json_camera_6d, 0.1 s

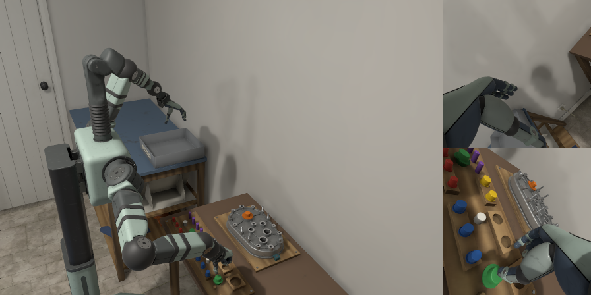R -2 449 1392, -4 88 47, 57 -37 73, 26, tips 13 12 105, 12 66 105, 5 36 62, -9 34 55. L -232 -136 1859, -3 88 47, -89 19 -42, 81, tips 13 10 103, 18 -89 104, 3 -89 105, -11 -90 102. Base. Camera 1108, 3 -88 -47
{"right": {"position": [-0.002, 0.449, 1.392], "rotation": [-0.820, -0.296, 0.489, 0.571, -0.368, 0.734], "gripper": 0.026, "thumb": [0.013, 0.012, 0.105], "index": [0.012, 0.066, 0.105], "middle": [0.005, 0.036, 0.062], "ring": [-0.009, 0.034, 0.055]}, "left": {"position": [-0.232, -0.136, 1.859], "rotation": [0.462, 0.430, -0.776, -0.886, 0.194, -0.421], "gripper": 0.081, "thumb": [0.013, 0.010, 0.103], "index": [0.018, -0.089, 0.104], "middle": [0.003, -0.089, 0.105], "ring": [-0.011, -0.090, 0.102]}, "base": [0.000, 0.000, 0.000]}

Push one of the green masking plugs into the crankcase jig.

{"right": {"position": [-0.004, 0.448, 1.386], "rotation": [-0.899, -0.236, 0.368, 0.435, -0.409, 0.802], "gripper": 0.026, "thumb": [0.013, 0.012, 0.105], "index": [0.012, 0.066, 0.105], "middle": [0.005, 0.037, 0.062], "ring": [-0.009, 0.034, 0.055]}, "left": {"position": [-0.232, -0.136, 1.859], "rotation": [0.462, 0.429, -0.776, -0.886, 0.195, -0.420], "gripper": 0.081, "thumb": [0.013, 0.010, 0.103], "index": [0.018, -0.089, 0.104], "middle": [0.003, -0.089, 0.105], "ring": [-0.011, -0.090, 0.102]}, "base": [0.000, 0.000, 0.000]}
